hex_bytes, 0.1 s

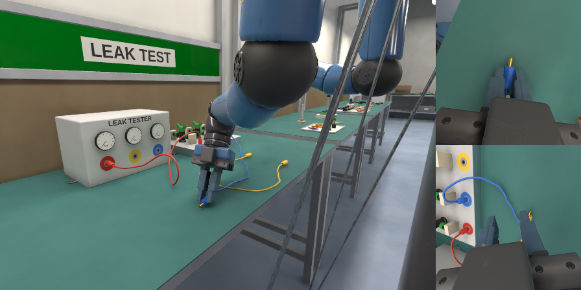R 148 126 921, -24 90 37, 86 37 -34, 34. L -30 260 514, -19 88 -43, -92 0 40, 15. Base. Camera 1078, 0 25 97, 100 1 0

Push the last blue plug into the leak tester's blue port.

800800800800800800A3683880279480A7F4825FEE800800800
